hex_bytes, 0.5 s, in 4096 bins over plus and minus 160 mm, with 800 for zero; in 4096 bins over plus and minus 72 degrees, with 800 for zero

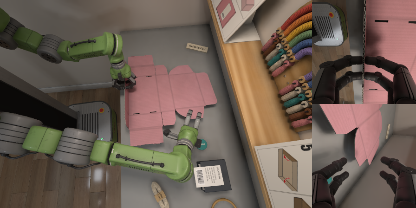R 141 668 163, 34 62 71, 14 -78 62, 73, tips 18 -44 146, 18 45 147, -18 45 146, -18 -45 146. L -171 716 362, 3 98 -21, 99 -1 11, 0, tips 18 7 128, 18 -8 128, -18 -8 128, -18 7 128. Base. Camera 799, -2 94 35, 100 2 0

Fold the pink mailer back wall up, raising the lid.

8897A1AA27647B78506B48008008008008008008008008008008008007FF7FB7FE800800800FED800800800800800800800800800800800800800800800
